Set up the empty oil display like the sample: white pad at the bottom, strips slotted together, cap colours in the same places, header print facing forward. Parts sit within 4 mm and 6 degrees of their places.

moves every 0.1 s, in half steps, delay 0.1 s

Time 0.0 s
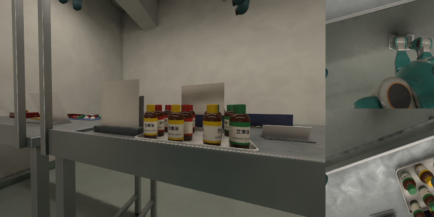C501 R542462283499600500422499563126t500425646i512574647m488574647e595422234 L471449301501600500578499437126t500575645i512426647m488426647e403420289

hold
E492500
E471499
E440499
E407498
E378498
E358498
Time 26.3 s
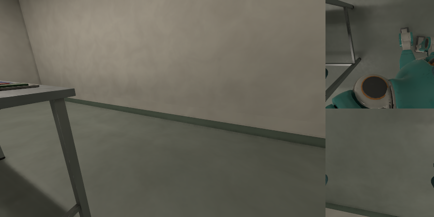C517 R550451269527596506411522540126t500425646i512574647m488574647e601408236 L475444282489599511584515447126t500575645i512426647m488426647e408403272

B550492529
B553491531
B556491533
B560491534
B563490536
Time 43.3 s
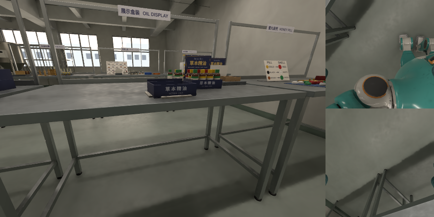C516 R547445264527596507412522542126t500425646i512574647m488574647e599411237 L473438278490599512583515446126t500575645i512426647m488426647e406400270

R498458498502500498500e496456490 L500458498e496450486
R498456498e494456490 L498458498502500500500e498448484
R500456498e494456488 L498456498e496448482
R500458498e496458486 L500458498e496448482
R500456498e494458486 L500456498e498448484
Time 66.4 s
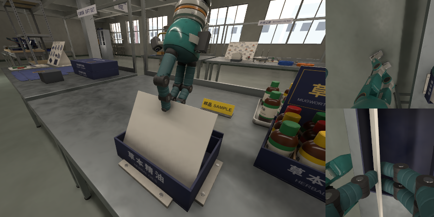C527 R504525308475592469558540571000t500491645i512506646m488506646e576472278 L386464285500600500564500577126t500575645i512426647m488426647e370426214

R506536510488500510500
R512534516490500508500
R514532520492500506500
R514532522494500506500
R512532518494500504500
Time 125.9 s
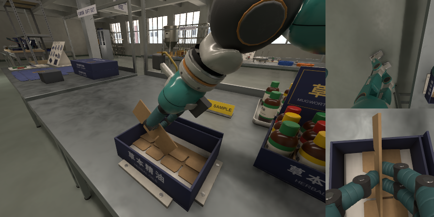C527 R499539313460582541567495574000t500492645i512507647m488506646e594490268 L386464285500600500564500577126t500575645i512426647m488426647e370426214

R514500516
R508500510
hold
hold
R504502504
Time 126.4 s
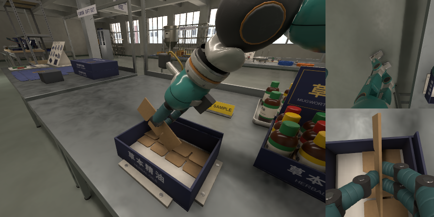C527 R501539315460582541567495574000t500492645i512507647m488506647e595490268 L386464285500600500564500577126t500575645i512426647m488426647e370426214

R506500506
R506498508
R506496506
R502488502
R498478498e500480506
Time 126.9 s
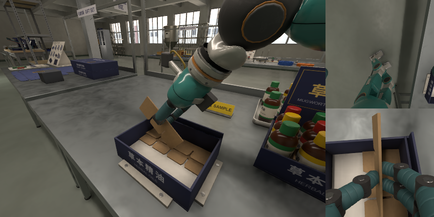C527 R503538317460582541567495574000t500492645i512507647m488506647e596489267 L386464285500600500564500577126t500575645i512426647m488426647e370426214

R498464498
R500452500500500498500
R500442502
R506438506498500498500
R526454522494500490500t500519490i500481490
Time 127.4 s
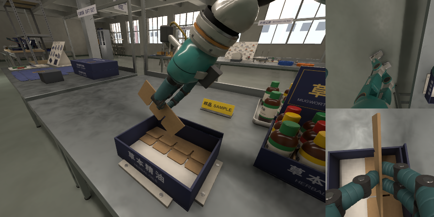C527 R502526317460582541567494574000t500492645i512507647m488506647e596482269 L386464285500600500564500577126t500575645i512426647m488426647e370426214

R548476544490500482500
R562496558486500474500
R572506566486500470500
R574512568484500470500
R576512569484500470500
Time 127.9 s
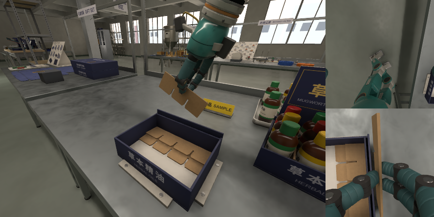C527 R518522329478592532565490575000t500492645i512507647m488506647e594473271 L386464285500600500564500577126t500575645i512426647m488426647e370426214

R576514569484500470500
R574512568486500470500
R572514564486500470500
R568516560488502472500
R552526546492502478500
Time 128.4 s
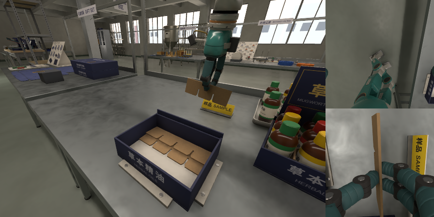C527 R538526346503598517561485578000t500492645i512506647m488506647e583469276 L386464285500600500564500577126t500575645i512426647m488426647e370426214

R534536530494500486500
R518544516
R506548506500500496500e486518502
R502550502e490520500
R500550500e492524498
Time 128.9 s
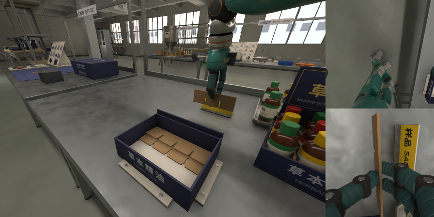C527 R544537352512598513560483578000t500492645i512506647m488506647e573472279 L386464285500600500564500577126t500575645i512426647m488426647e370426214

R500550500e494526498
R498544500e494522498
R498528500e496514498
hold
hold
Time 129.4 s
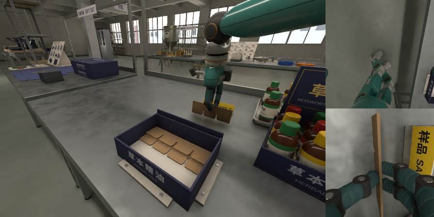C527 R544547352512598513560482578000t500492645i512506647m488506647e571478279 L386464285500600500564500577126t500575645i512426647m488426647e370426214

hold
R502506500498500502500
R502510500
R500510500
R500508502
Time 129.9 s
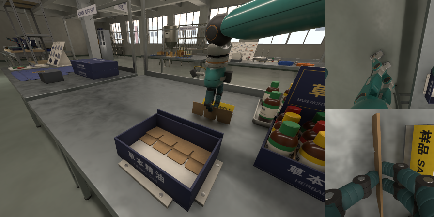C527 R545548352511599512560483578000t500492645i512506647m488506647e570478279 L386464285500600500564500577126t500575645i512426647m488426647e370426214

R500508500498500502500
R500506500
hold
Rt500514493i500485492m500488494
Rt500505498i500495498m500496499
Rt500499500i500501500m500501500
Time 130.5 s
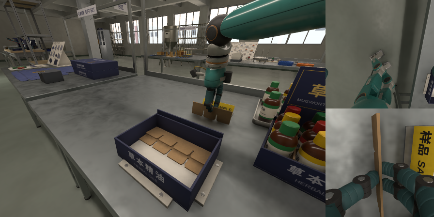C527 R544548352510599512560484578000t500492645i512507647m488507647e570479279 L386464285500600500564500577126t500575645i512426647m488426647e370426215

Rt500498500i500502500m500502500
Rt500497500i500503500m500503500
Rt500496500i500504500m500504500
Rt500493500i500507499m500506499
Rt500495501i500505500m500505500
Ri500503500
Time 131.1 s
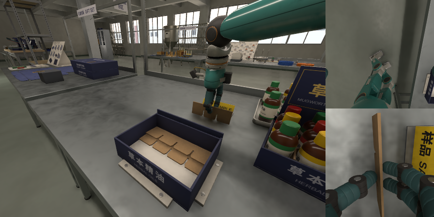C527 R544549352510599512560485578008t500487645i512512647m488512647e570479279 L386464285500600500564500577126t500575645i512426647m488426647e370426214

Rt500499500
hold
hold
hold
hold
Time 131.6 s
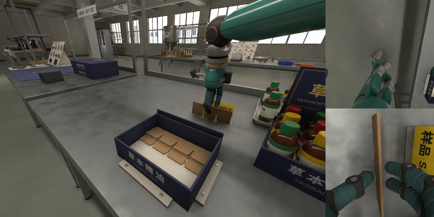C527 R545549352510599512560485578014t500484645i512515647m488515647e570479279 L386464285500600500564500577126t500575645i512426647m488426647e370426214

hold
hold
hold
hold
hold
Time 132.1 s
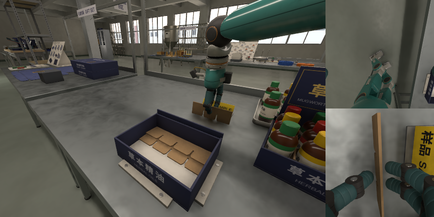C527 R544549352510599512560485578014t500484645i512515647m488515647e570479279 L386464285500600500564500577126t500575645i512426647m488426647e370426214

hold
hold
hold
hold
hold
